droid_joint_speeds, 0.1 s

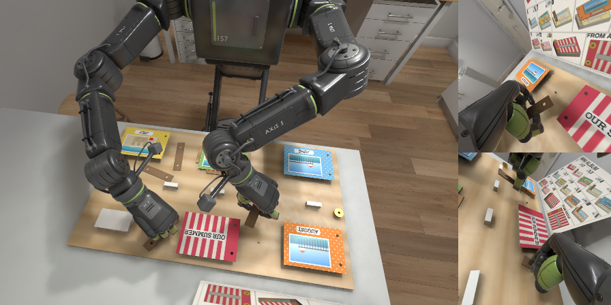R joints 75 26 -76 58 95 -57 -35, 628 -107 30, 0 0 -100, 50 87 0, 0, tips 21 44 80, 17 47 124, 6 43 74, -10 40 66, -22 39 60. L joints 97 7 -111 66 77 -98 131, 579 110 65, 0 -1 -100, -29 -96 1, 10, tips 18 -29 107, 18 -63 108, 6 -44 63, -10 -42 57, -22 -41 51. Torso joints 332. Base. Camera 777 59 636, -54 -6 -84, -14 99 2

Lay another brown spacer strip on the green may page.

[0.00, 0.00, 0.00, -0.01, 0.00, 0.00, 0.00, 1.00, 0.000, 0.000, 0.000, 0.000, 0.000, 0.000, 0.000, 0.000, 0.000, 0.000, 0.000, 0.000, 0.000, 0.000, 0.000, 0.23, 0.47, 0.03, 1.09, -0.37, 0.39, -0.45, 1.00, 0.000, 0.000, 0.000, 0.000, 0.000, 0.000, 0.000, 0.000, 0.000, 0.000, 0.000, 0.000, 0.000, 0.000, 0.000, 0.000, 0.000, 0.000, 0.00]
